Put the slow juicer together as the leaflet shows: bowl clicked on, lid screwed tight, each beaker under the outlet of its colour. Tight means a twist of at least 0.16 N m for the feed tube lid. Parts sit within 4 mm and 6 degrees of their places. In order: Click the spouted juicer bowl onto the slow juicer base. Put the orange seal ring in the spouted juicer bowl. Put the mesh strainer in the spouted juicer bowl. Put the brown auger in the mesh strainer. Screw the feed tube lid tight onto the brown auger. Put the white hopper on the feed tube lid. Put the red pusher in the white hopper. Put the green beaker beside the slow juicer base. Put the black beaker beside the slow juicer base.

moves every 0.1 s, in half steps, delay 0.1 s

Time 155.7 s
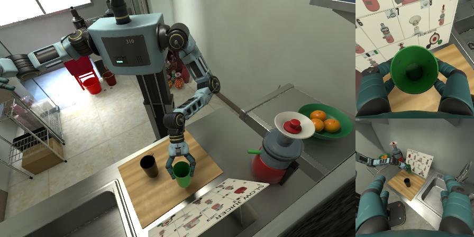C548 R350568346585545472464510407112t519434631i519566631m481566631r481434631e315584425 L490669328510576435401499484056t519536631i519463631m481463631r481535631e525638430

L599520549499452497500e510502546
L599522553501452498500e509500548
L597526557501454498500e507500549
L599528558501454498500e491508555
L605532560501452498500e474516558
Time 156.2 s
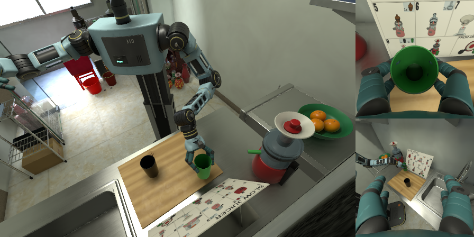C548 R350568346585545472464510407112t519434631i519566631m481566631r481434631e315584425 L511674339532576443413500451056t519536631i519463631m481463631r481535631e527638441

L610534558501454498500e457520557
L617534552501456498500e460516546
L620532541501460498500e458516530
L621528528501464498500e474512510
L606524517501472498500e488506497
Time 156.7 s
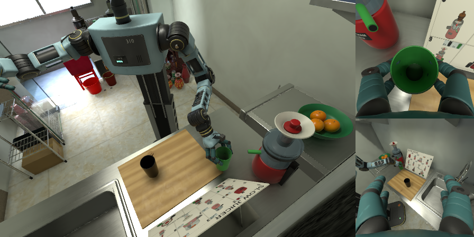C548 R350568346585545472464510407112t519434631i519566631m481566631r481434631e315584425 L536680350548576456433500426056t519536631i519463631m481463631r481535631e519641450

L584518507501480498500e503502488
L554512502500488500500
hold
hold
hold
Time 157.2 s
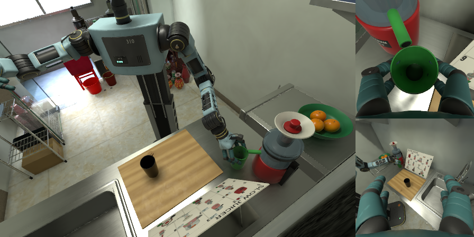C548 R351568345585545472464510407112t519434631i519566631m481566631r481434631e315584425 L550684351553576462442500419056t519536631i519463631m481463631r481535631e520641449

L501500503
L501500503
L508502501
L519504497
L527508494
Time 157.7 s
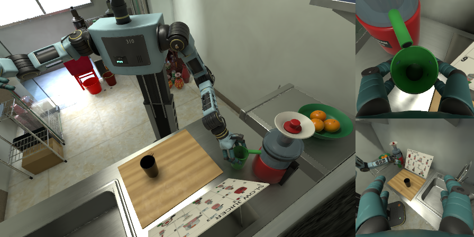C548 R350568346585545472464510407112t519434631i519566631m481566631r481434631e315584425 L551684351553576462442500419056t519536631i519463631m481463631r481535631e520641449

L528512495
L523512497
L515512500
L508510501
hold
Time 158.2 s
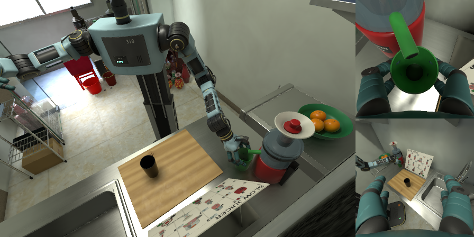C548 R351568345585545472464510407112t519434631i519566631m481566631r481434631e315584425 L556687350553576462442500419056t519536631i519463631m481463631r481535631e521641447

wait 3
Lt499490499i501515498m501516498r501485498
Lt500497500i500505500m500506500r500495500
Lt500501500i500499500m500499500r500501500
Lt500503500i500497500m500497500r500503500
Lt500505500i500495500m500495500r500505500
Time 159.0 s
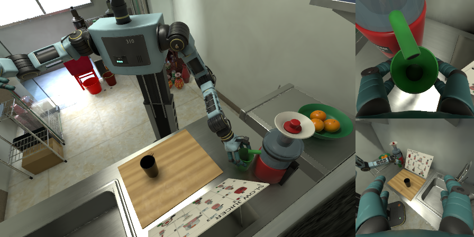C548 R350568346585545472464510407112t519434631i519566631m481566631r481434631e315584425 L556687350553576462442500419059t519537631i519462631m481461631r481537631e521641447

Lt500511500i500489500m500489500r500512500
Lt500509500i500491500m500492500r500510500
Li500495500m500495500r500506500
Lt500501500m500499500
hold
hold
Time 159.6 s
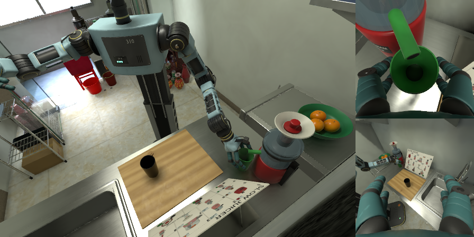C548 R350568346585545472464510407112t519434631i519566631m481566631r481434631e315584425 L556687350553576462442500419079t519547631i519453631m481453631r481547631e521641447

L489482510t500503500i500497500m500497500r500503500
L476462520e502496516
L464446528501500503500e500496524
L457442531e498496523
L449444530501502503500e493500521
L438452527501506503500e491502520
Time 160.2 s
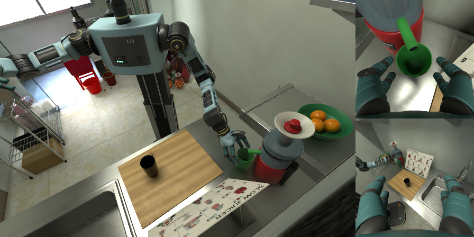C548 R351568346585545472464510407112t519434631i519566631m481566631r481434631e315584425 L549678354552576462442500419084t519550631i519450631m481450631r481549631e521640452

L414468521501514503500e486502522
L392480517500522504500e483502523
L377490515498530504500e483500528
L371494514496536505500e487498529
L372496513494542504500e493496530
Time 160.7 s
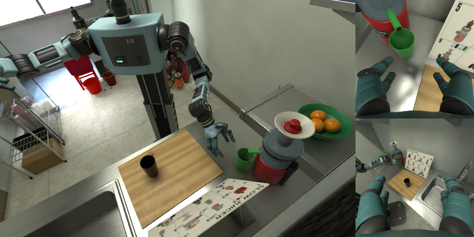C548 R350568345585545472464510407112t519434631i519566631m481566631r481434631e315584425 L528672358545577455431498428084t519550631i519450631m481450631r481550631e517640458

L372496511492544503500e497494527
L377498511491546500500e501494522
L377498511491546500500e504494515
L379498511491546500500e505494509
L381496512492546499500e503498503
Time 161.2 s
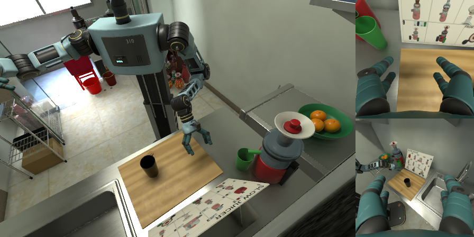C548 R350568346585545472464510407112t519434631i519566631m481566631r481434631e315584425 L500671359527574439411495454084t519550631i519450631m481450631r481550631e517639463

L378496513492548499500e499502497
L373496513493548497500e494506489
L372496513491546496500e487510481
L371496510491542496500e478514477
L371498510489538495500e468520475
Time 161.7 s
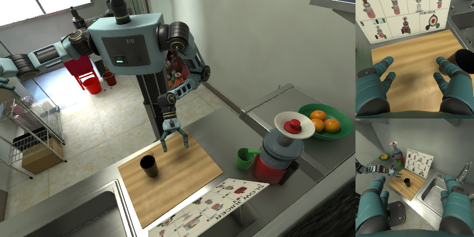C548 R350568346585545472464510407112t519434631i519566631m481566631r481434631e315584425 L472670361507570429401496486084t519550631i519450631m481450631r481550631e515641460

L372500506491534496500e460520471
L389504503491528496500e458520472
L413506498492522499500e462514477
L448504499e476510485
L476502500e491504491
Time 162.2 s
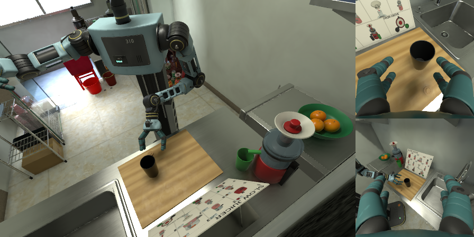C548 R350568346585545472464510407112t519434631i519566631m481566631r481434631e315584425 L449671362495565424400500506084t519550631i519450631m481450631r481550631e507644456

hold
hold
hold
L501512487
L499526473
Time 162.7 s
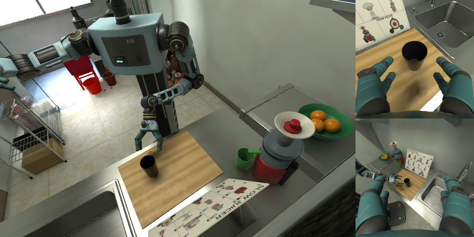C548 R350568346585545472464510407112t519434631i519566631m481566631r481434631e315584425 L446671361492564424400499509084t519550631i519450631m481450631r481550631e506645455

L498540460501500498500
L499544453
L499542453
L499538458
L498532464
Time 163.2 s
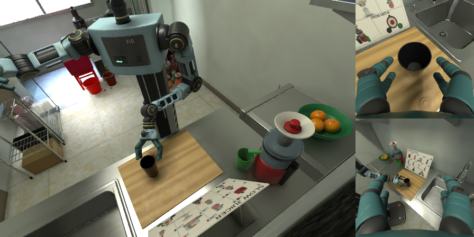C548 R350568345585545472464510407112t519434631i519566631m481566631r481434631e315584425 L445680352493565424400500509084t519550631i519450631m481450631r481550631e502646448

L500526470e496502470
L499516482
L501506492
hold
hold
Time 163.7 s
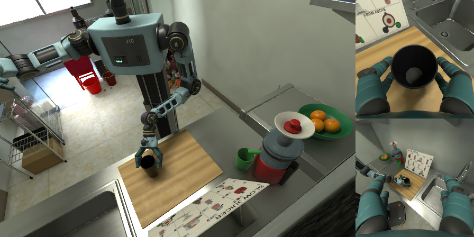C548 R350568345585545472464510407112t519434631i519566631m481566631r481434631e315584425 L444684347493565424400500509084t519550631i519450631m481450631r481550631e501647444

hold
hold
Lt500488500i500511500m500511500r500489500
hold
Lt500488500i500511500m500511500r500489500
Li500511500m500511500r500489500
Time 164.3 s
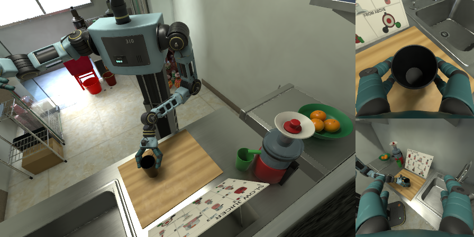C548 R350568346585545472464510407112t519434631i519566631m481566631r481434631e315584425 L444684347493565424400500509064t519539631i519459631m481459631r481540631e501647444

Lt500495500i500504500m500504500r500496500
Lt500498500
Lt500492499i500510499m500510499r500490499
Lt500488498i500519497m500518497r500481497
L508490501t500486498i500522496m500521496r500479496
L515474500m500521496
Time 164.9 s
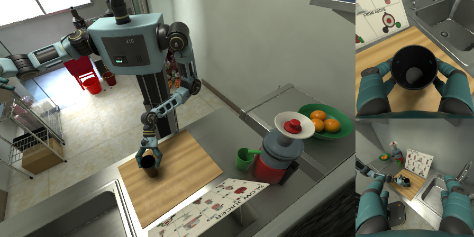C548 R350568346585545472464510407112t519434631i519566631m481566631r481434631e315584425 L444684347493565424400500509058t519536631i519462631m481462631r481537631e502647444

L540466498i500520497
L576468497498496499500
L608478494500494500500m500520497e569484513
L624484492500490500500e579478514
L629488490500490500500e580472512
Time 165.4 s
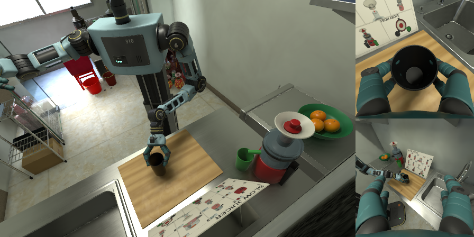C548 R350568346585545472464510407112t519434631i519566631m481566631r481434631e315584425 L461678346495565424400500506057t519536631i519462631m481462631r481537631e513644447

L629490490498488499500e574468516
L627490491498488499500e570464516
L622492491498490499500e566464514
L611494493500490500500e559464511
L596494495
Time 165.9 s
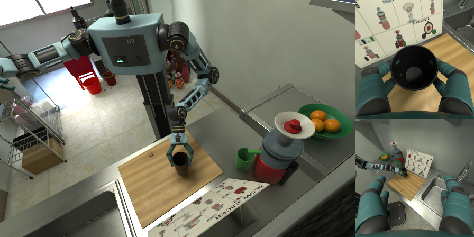C548 R350568346585545472464510407112t519434631i519566631m481566631r481434631e315584425 L488677343501564423400500499057t519536631i519462631m481462631r481537631e529636450

L570496496
L540498498
L515498500499498497500
hold
hold
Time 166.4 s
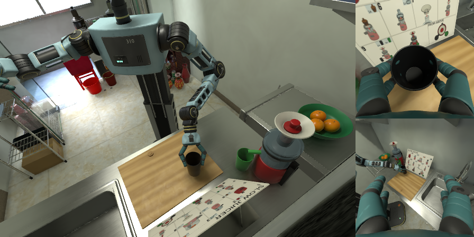C548 R351568345585545472464510407112t519434631i519566631m481566631r481434631e315584425 L497676342503564423400500497057t519536631i519462631m481462631r481537631e533633451

hold
B498502500
B491508500
B481517500
B472527500
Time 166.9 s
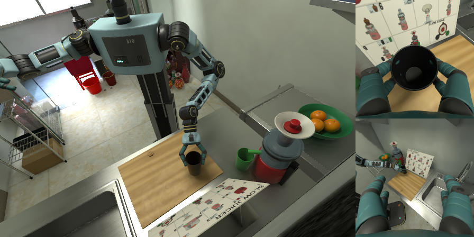C548 R352569347585545472464511407112t519434631i519566631m481566631r481434631e318584428 L500676345503565424400501497057t519536631i519462631m481462631r481537631e537633455

L510498511499500502500 B464534500
B458540500
B454543500
B453545499
B454544499
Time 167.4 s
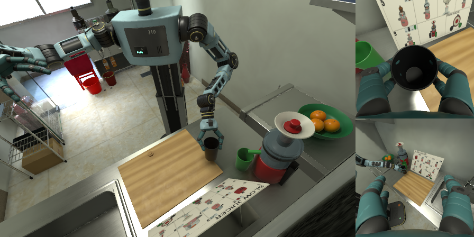C548 R378568368585545472464510407112t519434631i519566631m481566631r481434631e342584447 L524676365503564423400500497057t519536631i519462631m481462631r481537631e560633473

B456541500
B461536500
B469530500
B478522500
B487512500
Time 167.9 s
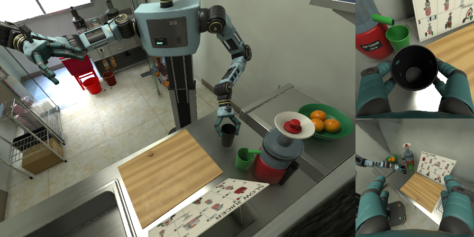C548 R399567385585545472464510407112t519434631i519566631m481566631r481434631e362584463 L545676381502564423400500497057t519536631i519462631m481462631r481537631e580633489

L494500495
hold
hold
hold
hold
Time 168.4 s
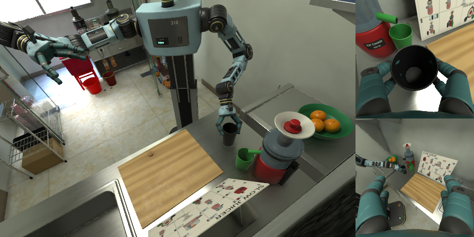C548 R397569384585545472464510407112t519434631i519566631m481566631r481434631e363584464 L544676381503565424400501497057t519536631i519462631m481462631r481537631e581633490

hold
hold
hold
hold
hold
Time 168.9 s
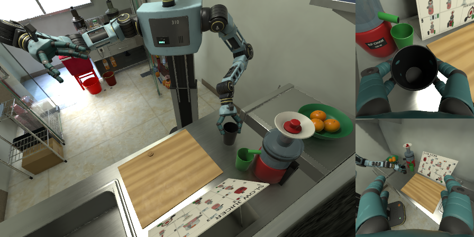C548 R398568385585545472464510407112t519434631i519566631m481566631r481434631e363584464 L545676381503564424400500497057t519536631i519462631m481462631r481537631e581633490

hold
hold
L524500504
L550500505500498500500
L584502507500496500500
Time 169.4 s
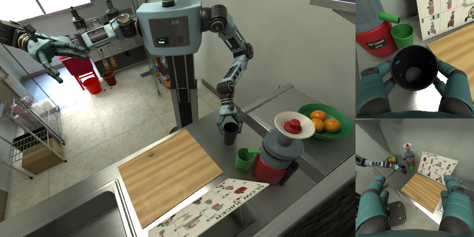C548 R398568385585545472464510407112t519434631i519566631m481566631r481434631e363584464 L548676382503564424400500497057t519536631i519462631m481462631r481537631e583631491

L610502509500492500500e548452519
L627502511500490500500e550444520
L632502513500490500500e546444519
L633504507500488500500e538448513
L631508501500488500500e534454502
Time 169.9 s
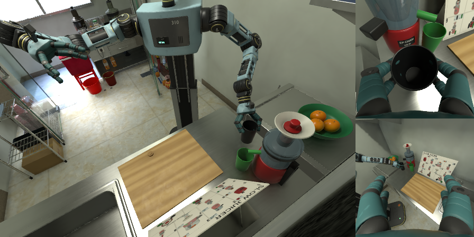C548 R399568385585545472464510407112t519434631i519566631m481566631r481434631e363584464 L575677384507565424400499490057t519536631i519462631m481462631r481537631e593620495

L628514487498488499500e529464484
L619520479499490497500
L589528467
L554530467501494498500
L524520476
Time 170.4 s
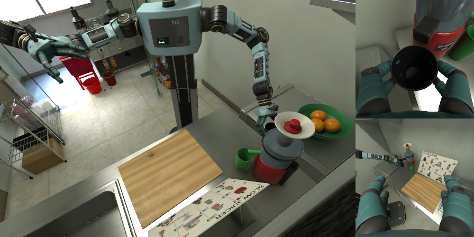C548 R399568385585545472464510407112t519434631i519566631m481566631r481434631e363584464 L597682379512564424401500485057t519536631i519462631m481462631r481537631e598614491

L507510490
L498500499500500500500
hold
L498498504
L499500502
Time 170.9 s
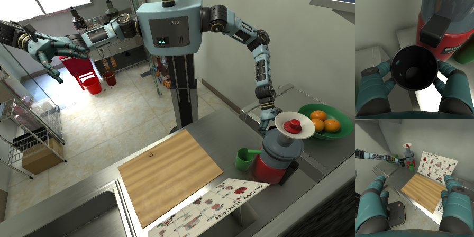C548 R399568385585545472464510407112t519434631i519566631m481566631r481434631e363584464 L598684377513564425401500484057t519536631i519462631m481462631r481537631e598616488

L495504491
L489508480498500499500
L485510474
L486512476499500497500
L490512483499500497500
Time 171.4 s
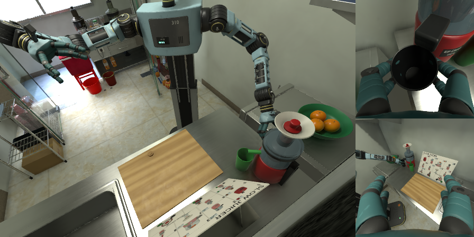C548 R399568385585545472464510407112t519434631i519566631m481566631r481434631e363584464 L597686372513564424401501483057t519536631i519462631m481462631r481537631e595619484

L495510491
L498508499
hold
hold
hold
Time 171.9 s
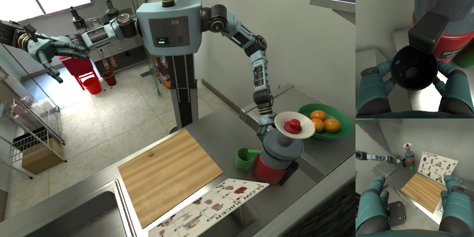C548 R398568385585545472464510407112t519434631i519566631m481566631r481434631e363584464 L596687371514564424401501483057t519536631i519462631m481462631r481537631e594621483

hold
L502500501
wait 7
Lt499491499i500514498m500514498r500486498
Lt500498500i500504500m500504500r500496500
Lt500501500i500499500m500499500r500501500
Lt500503500i500497500m500497500r500503500
Lt500506500i500495500m500495500r500505500
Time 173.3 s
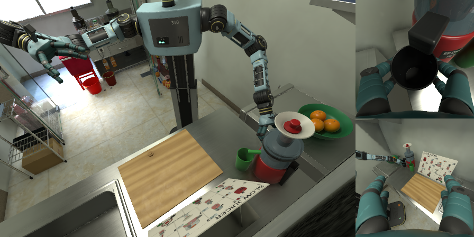C548 R398568385585545472464510407112t519434631i519566631m481566631r481434631e363584464 L596687371513564424401501483061t519537631i519460631m481461631r481538631e594621483

Lt500511500i500490500m500490500r500510500
Lt500509500i500492500m500492500r500508500
Lt500505500i500496500m500496500r500505500
hold
Lt499499500
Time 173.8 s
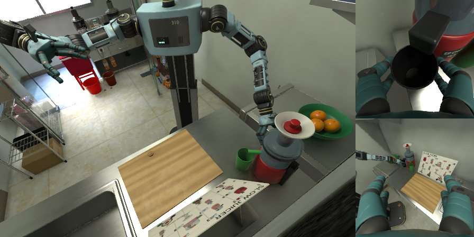C548 R399568385585545472464510407112t519434631i519566631m481566631r481434631e363584464 L596687371513564424401501483079t519548631i519452631m481453631r481547631e594621483

L500496504
L499490513
L496480524
L492466542
L490450557
L488440567
